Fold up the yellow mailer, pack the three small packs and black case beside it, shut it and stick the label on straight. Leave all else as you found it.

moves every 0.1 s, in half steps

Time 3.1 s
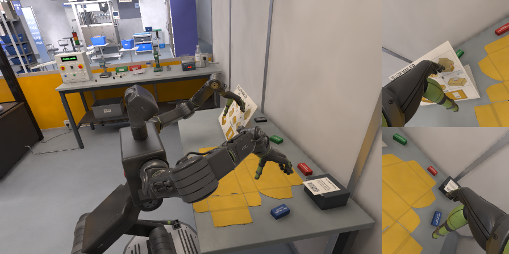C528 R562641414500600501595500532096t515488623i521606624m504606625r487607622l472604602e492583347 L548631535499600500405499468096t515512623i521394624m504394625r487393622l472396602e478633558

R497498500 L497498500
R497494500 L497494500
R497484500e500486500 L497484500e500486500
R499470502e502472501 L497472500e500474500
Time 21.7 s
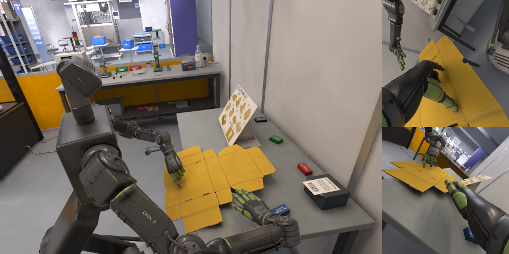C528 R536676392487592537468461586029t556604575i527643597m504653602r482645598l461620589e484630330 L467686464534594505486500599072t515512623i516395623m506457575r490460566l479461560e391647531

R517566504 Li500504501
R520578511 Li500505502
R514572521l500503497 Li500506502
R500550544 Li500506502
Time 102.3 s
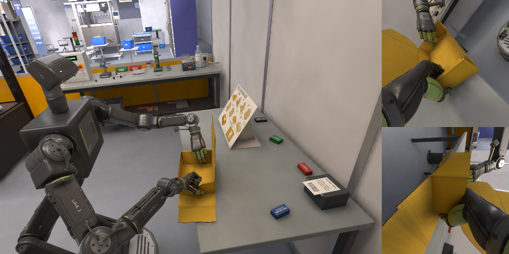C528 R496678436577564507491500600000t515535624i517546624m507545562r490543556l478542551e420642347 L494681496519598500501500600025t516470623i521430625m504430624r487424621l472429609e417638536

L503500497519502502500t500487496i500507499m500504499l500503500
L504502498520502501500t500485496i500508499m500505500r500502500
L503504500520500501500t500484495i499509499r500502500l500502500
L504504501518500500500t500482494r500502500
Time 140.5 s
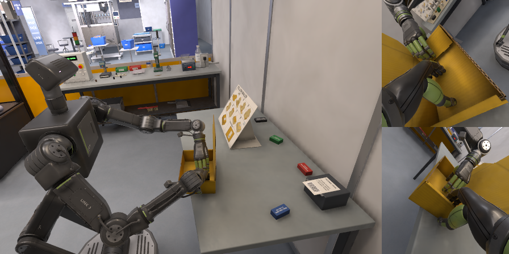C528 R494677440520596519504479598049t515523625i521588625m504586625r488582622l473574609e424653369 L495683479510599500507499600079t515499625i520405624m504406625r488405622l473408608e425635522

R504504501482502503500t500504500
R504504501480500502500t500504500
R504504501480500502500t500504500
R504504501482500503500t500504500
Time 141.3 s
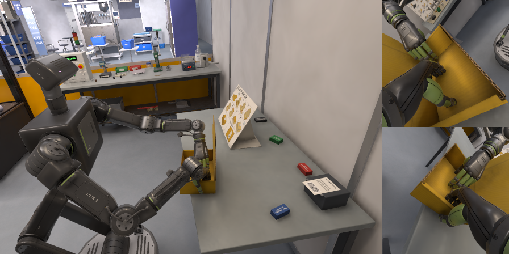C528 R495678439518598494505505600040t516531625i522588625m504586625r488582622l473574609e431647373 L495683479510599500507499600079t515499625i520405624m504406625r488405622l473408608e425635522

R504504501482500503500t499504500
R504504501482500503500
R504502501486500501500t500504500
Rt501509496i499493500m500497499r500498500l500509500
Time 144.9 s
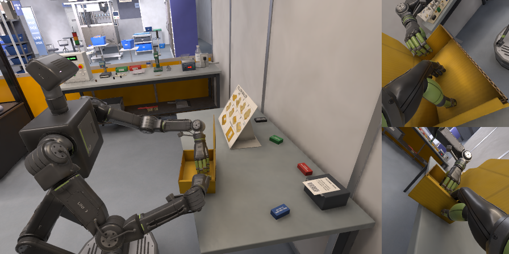C528 R495676436519588544503455589007t515546624i521567624m504568624r487570622l472578609e420656368 L495683479510599500507499600081t515501624i520403624m504406625r488405622l473408608e425635522

R500498503486508479500t503529485i500495499m500499500l500494501
R499500504480508474500t502524488i500497500m500500501l501495500
R499502504479508472500t501521490i500499500
R499504504477508474500t500518492r501496498l502497500
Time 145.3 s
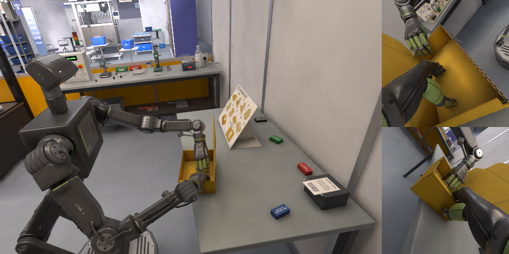C528 R495676435537589527501471596006t517548624i521568624m504570625r487570622l472575609e417656365 L495683479510599500507499600081t514501624i520403624m504406625r488405622l473408608e425635522

R499506504477508474500t498515494i500499500m500499499
R501508506476508473500t497513494
R499512507475506474500t497512495r500496499l501499500e483514505
R499514507475506474500t497510495
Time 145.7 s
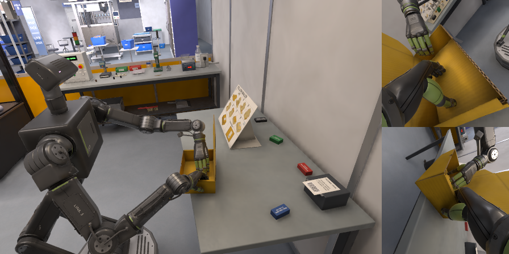C528 R496677435554583509502488599005t516549623i522569625m504570624r488571621l473574609e414658364 L495683479510599500507499600081t514501624i520403624m504406625r488405622l473408608e425635522

R502516507473506476500t497509496l499500500
R503522505480506481500l499500500
R502530504488504490500m500499500
R500536503493502497500r500497499l500499500
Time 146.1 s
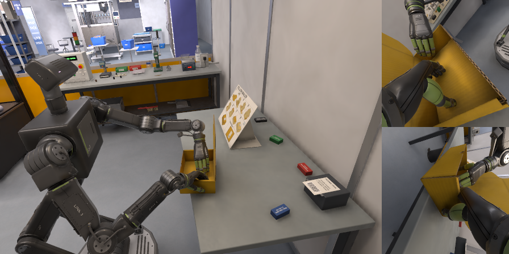C528 R496678435565576499504498600006t514549623i522569625m504570624r488569621l472574609e412660366 L495683479511599500507499600081t514501624i520403624m504406625r488405622l473408608e425635522

R500542503t501509497
R502544501t503513495i499497499r500499500
R500540500i499497499
R500528500l500499500
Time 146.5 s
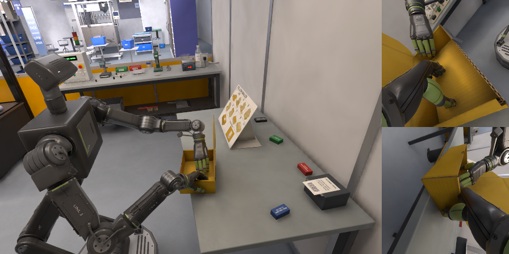C528 R496679436564577499505498600006t512548623i521569624m504570624r487569621l472573609e412660366 L495683479511599500507499600081t513501624i519403624m504406625r488405622l473408608e425636522

R502516501
R502514501
Rl500499500
hold
hold
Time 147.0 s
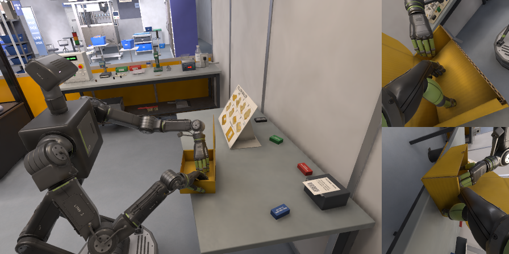C528 R496678435564577498505499600006t513549623i521569624m504570624r488570621l472571609e412660366 L495683479511599500507499600081t514501624i520403624m504406625r488405622l473408608e425636522

R500510503l500499500 L495518506
R502506501 L494504508507498503500
R509506502497492500500 L492502507506494502500
R514506501497486500500t502513495i500495499m500498499l500499500 L491502505504488501500t500501500i501503501
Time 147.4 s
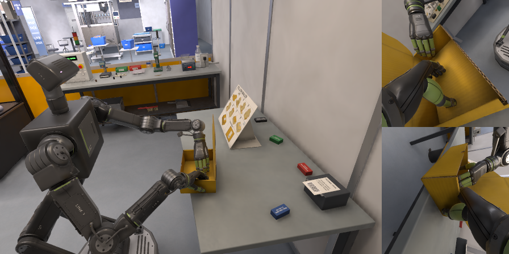C528 R497678436564577499502499600006t514550623i521570624m504570625r488570621l472571609e413659365 L495683480509600501504498600080t515500624i520404625m504406625r488405622l473408608e424636523

R517506501498484499500 L486502504504484501500
R516506500498484499500 L486502501504484501500i502503501
R516506500497484500500t502514495i500492499m500495500l501499500 L489504501503484500500
R518506500497484500500 L490504502502484501500
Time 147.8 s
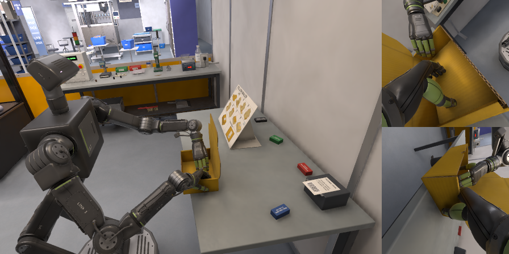C528 R501678437564577506492500600005t514550623i521570625m504570624r488570621l472570609e418656365 L493682480509600503494497600081t515501624i520405625m504406625r488405622l473408608e421639526

L492504504502490501500
R504508498500496500500t501514494m500496498l500499500 Li502503501
hold
Ri499493498 Li502504501
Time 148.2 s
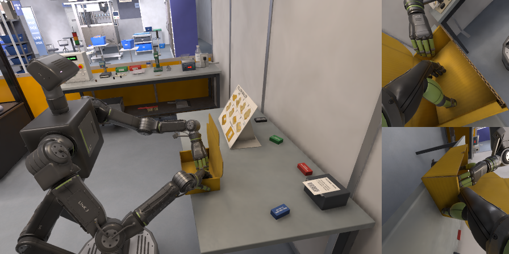C528 R503678437564577510485500599005t514550624i521569625m504570625r488570621l473570609e420654365 L493682480509600504488498599081t515501624i520405625m504406625r488405622l473408608e419640527

L496504502
R500506497 B501505500
B502513500
B503522500
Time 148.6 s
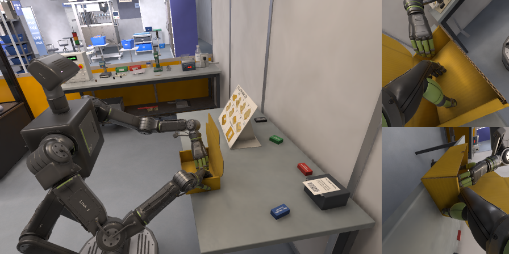C528 R503678439563577510485499599005t513550624i521569625m504570625r488570621l472570609e420654367 L493682481509600504488497599081t515501624i522405626m504406625r488405622l473407608e420640529

Li501505500 B505530500
B506539500
B507547500
B508553500
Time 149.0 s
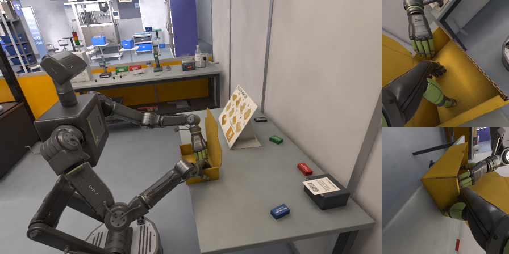C528 R503678458563577510485499599005t513550624i521569625m504570625r488570621l472570609e420654384 L493682501509600503488498599081t515501624i522405625m504406625r488405622l473407608e420640546

Li500505501 B509558500
Rt501515494l501499500 B510562500
Li499505501 B510565500
B510568500
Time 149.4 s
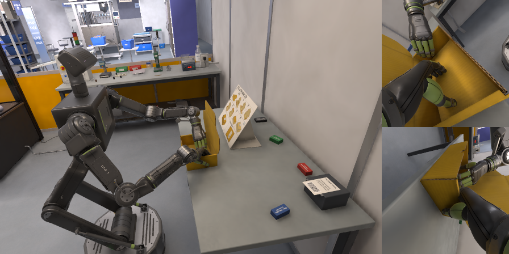C528 R504678485564577510485500599005t512549624i521569625m504570624r487570621l473570609e421654410 L494682528509600503488498599081t515501624i522406625m504406625r488405622l473407608e420640572

Li499504501 B510569500
Li499504501 B510568500
B510567500
Li498504500 B510563500
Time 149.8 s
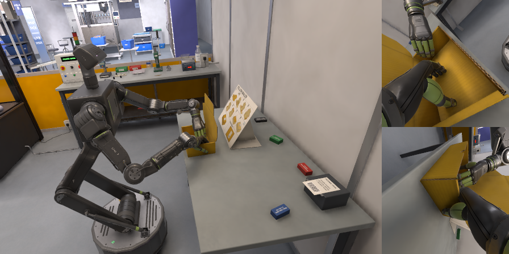C528 R504678512564577509486500599005t512549624i521569625m504570624r487570621l473570609e421654440 L494682555509600503489498599081t515501624i522406626m504406625r488405622l473407608e421640602

B509558500
B508553500
B507547500
B506540500
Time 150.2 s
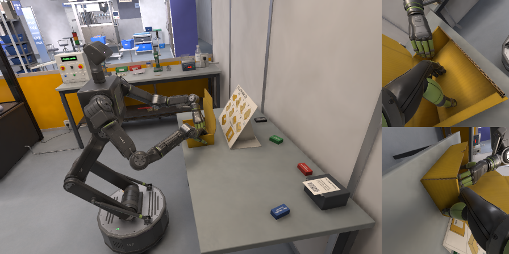C528 R505678538564577509486500599005t512549624i521569625m504570624r487570621l473570609e421654463 L494682581509600503489498599080t515501624i520406625m504406625r488405622l473407608e421640626

B505531500
B504523500
Li500504501 B502514500
hold
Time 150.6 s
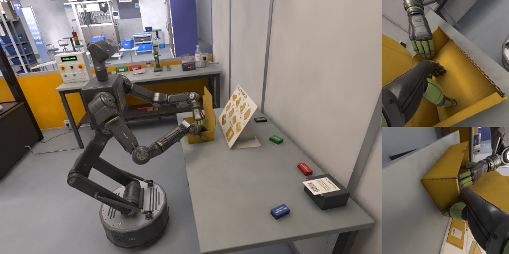C528 R505678547564577509486500599005t512549624i521569625m504570624r487570621l473570609e422654474 L495682590509600503489498599081t515501624i520406625m504406625r488405622l473407608e422640636

hold
hold
Li501502500
hold
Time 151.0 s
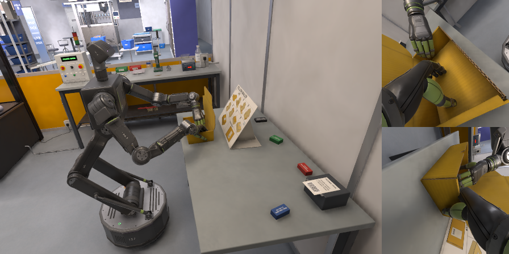C528 R505678546563577509486500599005t512549624i521569625m504570624r487570621l473570610e422654474 L495682589509600503488498599080t515501624i521408626m504406625r488405622l473407608e422640636

Li501501500
Li501501500
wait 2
R498498499500500500500t501511496i500495499m500498500 L497498500500500500500t500506500i500493500m500493500r500493500l500493497
Rt500503499i500499500m500499500r500499500l500499500 Lt501511498i500489499m500488500r500488500l499488494
Rt500499500i500501500m500501500r500501500l500501500 Li500489499
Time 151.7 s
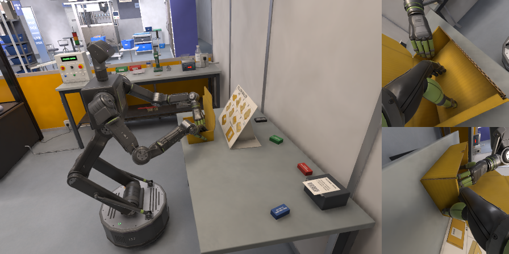C528 R505678546563577509486500599006t512549624i521569625m504570625r487570621l473570610e422654474 L495682589509600503488498599087t514504625i521404626m504402625r488401622l473404607e421641636

Rt500497500i500504500m500503500r500504500l500504500 Li500494499
Rt500494499i500506500m500506500r500506500l500506500 Lt500502500i500497499
Rt501468499i500519500m500518500r500514500l500517500 Li500499500l500499499
Rt502461500i500528501m500525501r500524500l500522497
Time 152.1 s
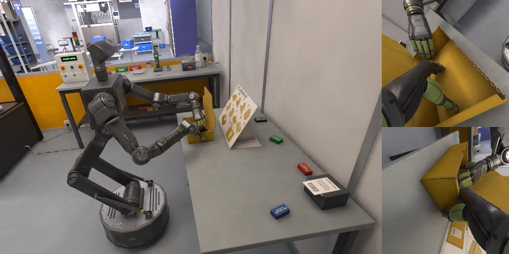C528 R505678546563577509486500599022t513540624i521577625m504578625r487577622l473578610e422654474 L495682589509600503488498599096t515512623i521394624m504394625r488393622l472397603e421641636

Rt502452500i500527499m500524501r500524501l500522494
Rt501464499m500519500r500519500
Ri500507498l499509496
Rt501491498r500507499
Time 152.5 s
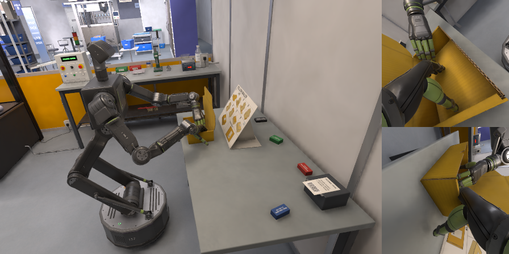C528 R505678546563577509486500599096t514493624i521603624m504603626r487602622l473599605e422654474 L495682589509600503488498599096t515512623i521394624m504394625r488393622l473399604e421641636

R499498502
Rl500502499 L500498500
Rl500502499
hold
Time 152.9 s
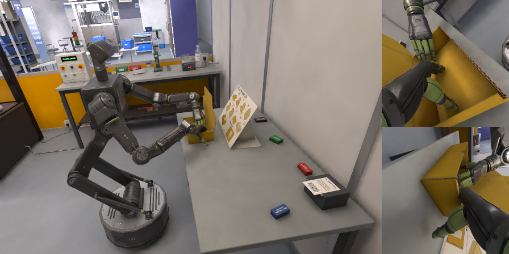C528 R505678546563577509486500599096t515488623i521606624m504606626r487607622l472604602e422654474 L495682589509600503488498599096t515512623i521394624m504394625r488393622l473399604e422640636

hold
hold
hold
L497498500
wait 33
R496496502
R491480505
R484462507 L496490499
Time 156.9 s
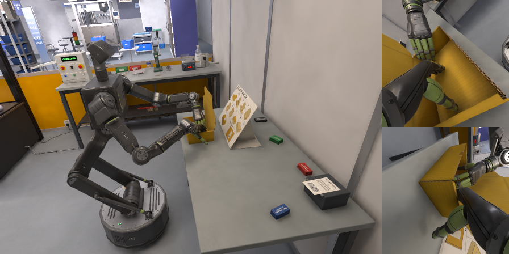C528 R504676547563577509486500599096t515488623i521606624m504606626r487607622l472604602e422654474 L495682589509600503488498599096t515512623i521394624m504394625r488393622l473399604e421640636

R473440504 L487460500
R466426498502502501500 L479430501
R464424491502508507500 L475414503500496500500
R468432489503516515500 L472418509499490502500
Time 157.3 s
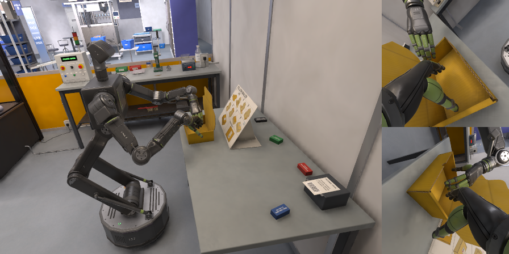C528 R497661546561579508490498599096t515488623i521606624m504606626r487607622l472604602e423652471 L491668590509600503486498599096t515512623i521394624m504394625r488393622l473399604e421639640

R479450488505522519500 L473434524497478503500
R487466487505524522500 L473454540497470503500
R489476488505526525500 L473466545497466503500
R492476488505526525500 L476472545496464505500
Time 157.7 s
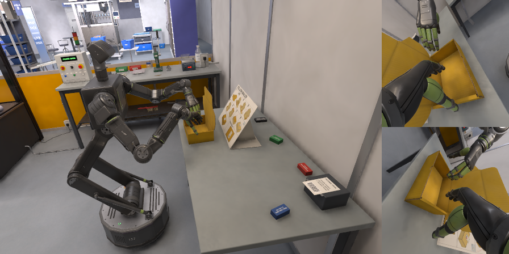C528 R494655543547588501509494599096t515488623i521606624m504606626r487607622l472604602e425650471 L485658598506600503464499593096t515512623i521394624m504394625r488393622l473399604e416638649

R493476487507526523500 L478474544496464505500
R491478485507526523500 L478474544497466503500
R491476485507526523500 L476474542497466503500
R491478485505526522500 L476472542497466503500
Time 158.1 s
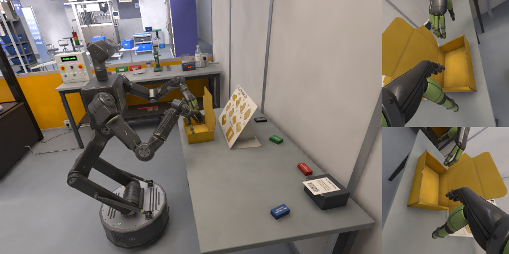C528 R492651540531595498529492596096t515488623i521606624m504606626r487607622l472604602e428648473 L481653607503600502441500581096t515512623i521394624m504394625r488393622l473399604e409639656

R491478485504526524500 L478474544497466503500
R493478487505526525500 L478474544497466503500
R493478487507526523500 L478474544497466503500
R493478484505526522500 L480476538497470503500
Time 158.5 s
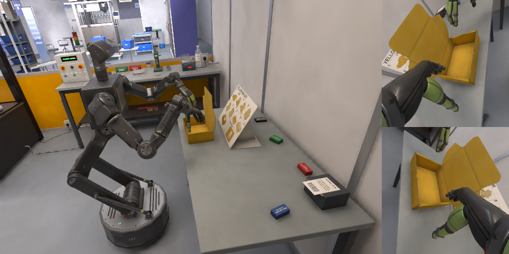C528 R490647537513599498548496588096t515488623i521606624m504606626r487607622l472604602e431646474 L476648617501600501423500563096t515512623i521394624m504394625r488393622l473399604e403638663

R493478484505526522500e513494513 L487484523497482503500
R491482485505522522500 L495494506499494502500
R495488491504512514500
hold
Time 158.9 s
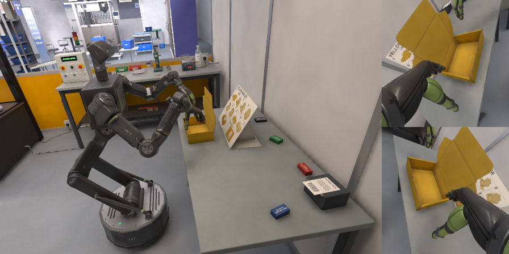C528 R488644534500600501559499581096t515488623i521606624m504606626r487607622l472604602e433645476 L475647618500600500419500559096t515512623i521394624m504394625r488393622l473399604e401638664

hold
R498498499498500499500
hold
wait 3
R496498499 L496498499
